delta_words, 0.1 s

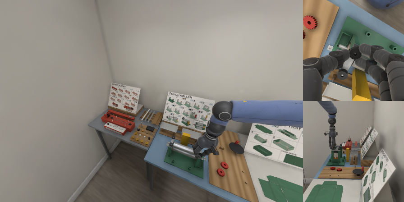R 321 651 352, -1 100 1, -100 -1 -1, 13, tips 0 -18 176, 15 20 178, -15 14 177. Base. Camera 828, 0 56 83, 100 0 0

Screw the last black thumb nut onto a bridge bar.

R down 2 near 4 tipnear 1 cw 24 close 13t500509496i500489497m500500500 B500500500
